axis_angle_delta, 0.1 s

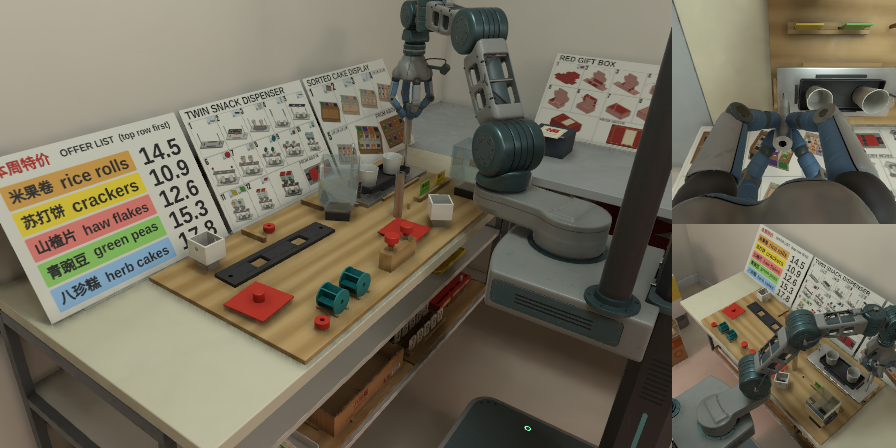R 597 -278 185, 0 0 -100, 71 70 0, 15, tips 0 -18 155, 16 0 155, 0 17 155, -18 0 155. Base. Camera -133 1082 607, 52 -72 -45, -81 -59 2

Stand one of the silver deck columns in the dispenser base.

position: 0.1 0.1 -3.5; rotation: -0.74 -0.66 0.12 0.3; gripper: 0.1; thumb: 0.0 1.6 -0.9; index: -2.9 -0.1 -2.0; middle: -0.2 -2.8 -1.9; ring: 3.0 -0.1 -2.1
base: 0.0 0.0 0.0
